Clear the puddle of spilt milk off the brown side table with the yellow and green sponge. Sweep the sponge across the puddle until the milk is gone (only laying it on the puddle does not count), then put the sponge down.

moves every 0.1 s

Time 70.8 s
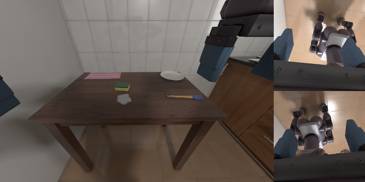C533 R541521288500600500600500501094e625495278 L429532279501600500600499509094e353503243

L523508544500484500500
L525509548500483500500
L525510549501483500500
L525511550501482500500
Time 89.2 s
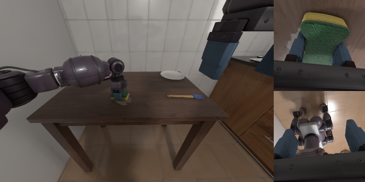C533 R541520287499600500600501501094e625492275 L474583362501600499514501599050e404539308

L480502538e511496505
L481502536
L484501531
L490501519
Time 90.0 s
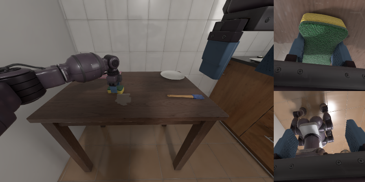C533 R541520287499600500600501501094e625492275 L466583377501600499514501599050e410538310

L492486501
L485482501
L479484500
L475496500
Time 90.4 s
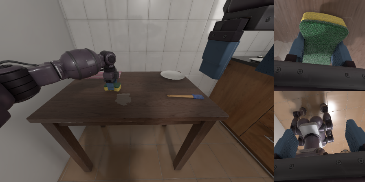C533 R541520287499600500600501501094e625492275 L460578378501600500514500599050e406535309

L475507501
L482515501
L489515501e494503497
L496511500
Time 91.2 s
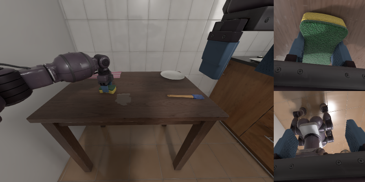C533 R541520287499600500600501501094e625492275 L453583378501600499514500599050e401537307

L500500499500500500524
hold
hold
hold
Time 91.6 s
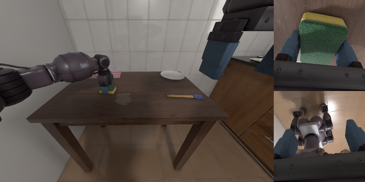C533 R541520287499600500600501501094e625492275 L453583378501600499514500599068e401537307

hold
hold
L500498500500500500520
L500486501
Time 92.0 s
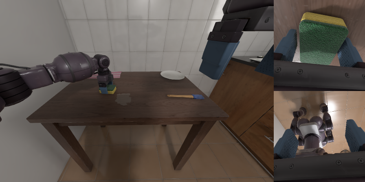C533 R541520287499600500600501501094e625492275 L453583378501600499514501599088e401537307

L500470501
L500454501
L500448500
L500452500
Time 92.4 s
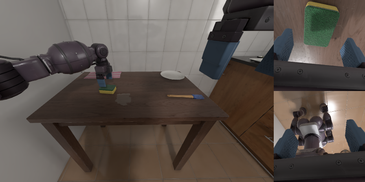C533 R541520287499600500600501501094e625492275 L453567378501600500514500599094e402530307

L500463500e503480501
L500480500
L500492500
hold
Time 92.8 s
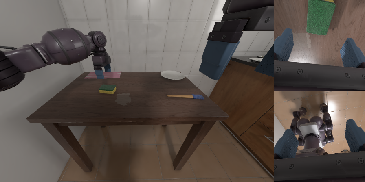C533 R541520287499600500600501501094e625492275 L452557378500600500514500599094e402525307

hold
hold
hold
hold
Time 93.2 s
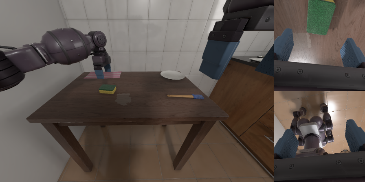C533 R541520287499600500600501501094e625492275 L453556378500600500514500599094e402525307

hold
hold
hold
hold
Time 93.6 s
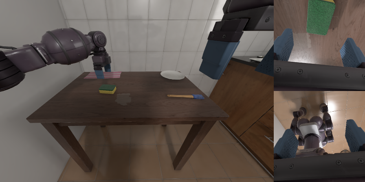C533 R541520287499600500600501501094e625492275 L453556378500600500514500599094e402525307

hold
hold
hold
hold
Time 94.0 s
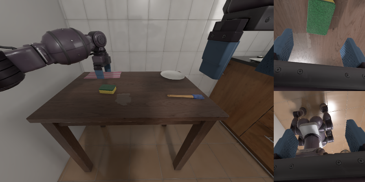C533 R541520287499600500600501501094e625492275 L453557378500600499514500599094e402525307

hold
hold
hold
hold
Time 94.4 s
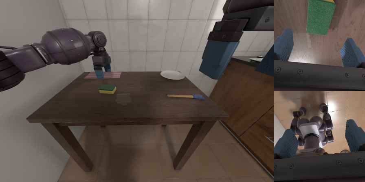C533 R541520287499600500600501501094e625492275 L453557378500600499514500599094e402525307

done
